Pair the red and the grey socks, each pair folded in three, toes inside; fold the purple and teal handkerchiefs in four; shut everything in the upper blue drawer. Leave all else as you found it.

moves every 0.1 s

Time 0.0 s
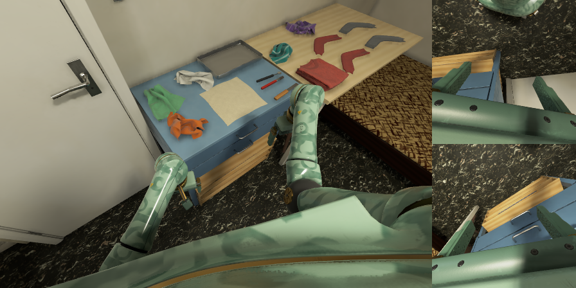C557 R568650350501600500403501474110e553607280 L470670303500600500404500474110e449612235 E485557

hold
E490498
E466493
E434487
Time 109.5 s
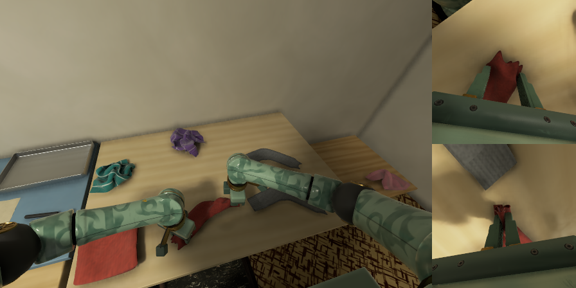C545 R519668337500600500501500400007e578595298 L471669306501600500410501543048e414586271 E485545

L495502497
hold
hold
hold
R500501500 L497502497
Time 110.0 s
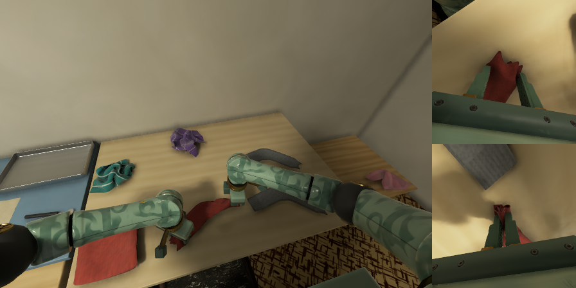C545 R519668337500600500501500400007e578595298 L470669305500600500409500541048e413586271 E485545

R500503500 L494502496
R500504499 L493502496
R500504499500500500505 L494502496
R500503500 L496502497
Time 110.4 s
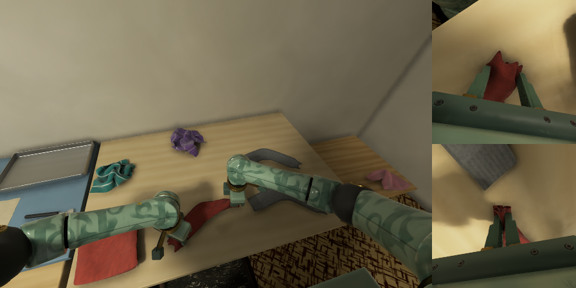C545 R519669336499600500501500400012e578596297 L468669304500600500409500541048e411586270 E485545

L498500498
L499494499
R501502500500500499510 L499488500
L499484500
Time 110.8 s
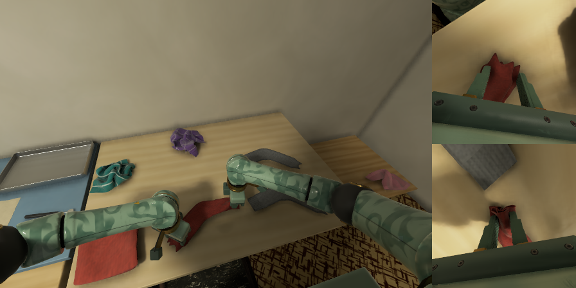C545 R519669336500600500501500400021e577596297 L468667304500600500409500541048e410584270 E485545

R501502500500500500507 L500483500500501500500
L499487501499507500500
R501502500500500500507 L497492503500514500500
L496495503500517500500
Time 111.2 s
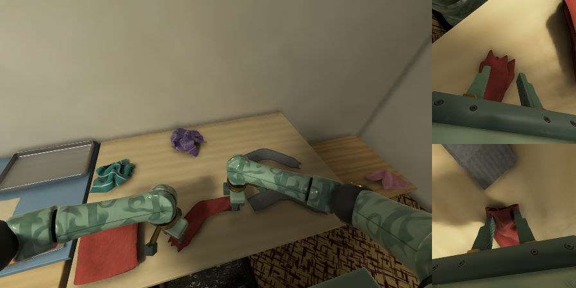C545 R519669336499600500502500400035e578596297 L467661304500600500414500551048e408581271 E485545

R501502500500500499507 L496495503500518500500e497492503
L496494504500518500500
R501500501 L496494504500518500503
R501493500 L496494503499518500500
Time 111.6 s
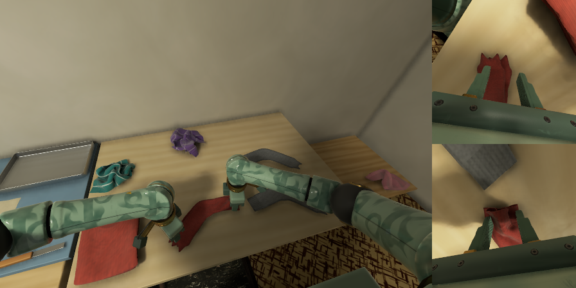C545 R519669336500600500502500400041e577596297 L465659306500600500431500572049e406579273 E485545

R501484500 L497494503499517500503
R500478500 L497494503500517500500
R502478501 L496494502500517500500
R514481505 L496494502500517500500
